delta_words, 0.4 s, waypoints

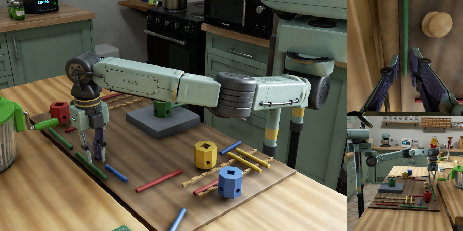R -217 556 935, 1 100 0, 78 -1 63, 19. Base. Camera 621, 0 43 90, 100 1 0

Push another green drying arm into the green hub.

R right 1 down 32 near 1 tipleft 1
